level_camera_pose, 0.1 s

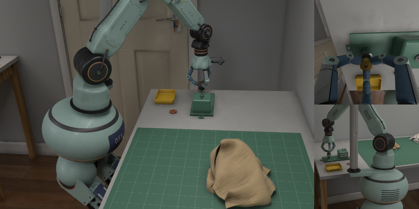R 164 697 1614, 0 100 0, -66 0 -75, 22, tips 0 -20 132, 16 9 132, -16 9 132. Base. Camera 1549, -2 44 90, 100 5 0
R541674654500600500434500425022t500500500i500500500m500500500 B500500500

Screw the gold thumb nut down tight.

R541674654500600500436500423007t500502500i498499499m501499499
